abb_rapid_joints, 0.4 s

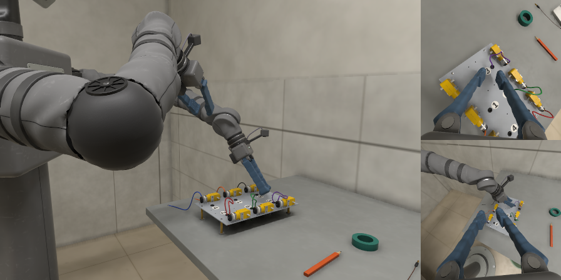R joints 78 32 -60 127 -135 83 8, 471 59 353, 39 69 -61, 87 -50 0, 26. L joints 89 41 -108 92 -119 48 29, 674 165 85, 46 -29 -84, -34 -93 13, 26. Camera 441 -742 402, 6 98 -17, 100 -7 0
T_ROB_R: MoveAbsJ [78.2,32.3,-60.3,127.0,-135.0,82.6,8.3], vmax, fine, tool0;
T_ROB_R: g_MoveTo 26.0;
T_ROB_L: MoveAbsJ [89.1,41.2,-108.1,91.6,-119.5,47.6,29.2], vmax, fine, tool0;
T_ROB_L: g_MoveTo 25.9;

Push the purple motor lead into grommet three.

T_ROB_L: MoveAbsJ [99.4,49.2,-107.7,103.1,-116.2,56.3,26.3], vmax, fine, tool0;
